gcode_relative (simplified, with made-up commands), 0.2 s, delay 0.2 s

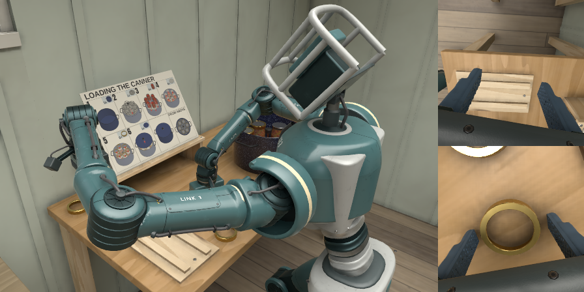R 401 21 20, 0 0 -100, 34 94 0, 90. L 440 398 261, 0 0 -100, 99 -17 0, 74. Base. Camera -247 755 765, 56 -69 -45, -77 -64 1

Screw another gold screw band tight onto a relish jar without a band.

T1 G91 G1 X0.1 Y0.1 Z-0.6 A0.0 B0.0 C0.0 S62.4
